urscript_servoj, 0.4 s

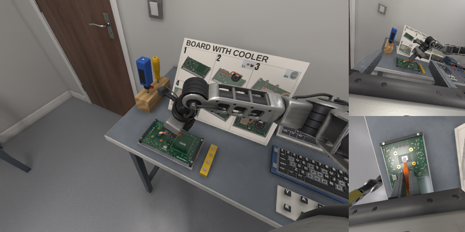R joints 54 39 -70 113 -124 78 20, 425 -82 71, 23 26 -94, 75 -67 0, 11. L joints -20 14 53 136 -67 85 -39, 291 266 269, 61 -79 -7, -77 -61 18, 110. Torso joints 481. Base. Head -14 48. Camera 117 -19 500, 65 -16 -74, -24 -97 0
servoj([0.9378, 0.6732, -1.2204, 1.9660, -2.1629, 1.3543, 0.3429]) # right
rq_move(230) # right
servoj([-0.3507, 0.2523, 0.9270, 2.3765, -1.1662, 1.4800, -0.6735]) # left
rq_move(0) # left
set_torso([0.481])
set_base([0.000, 0.000, 0.0000])
set_head([-0.2458, 0.8383])

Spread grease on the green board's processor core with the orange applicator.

servoj([0.9192, 0.6794, -1.2288, 1.9622, -2.1812, 1.3339, 0.3395]) # right
rq_move(255) # right
set_base([0.000, 0.000, 0.0001])
set_head([-0.2475, 0.8375])
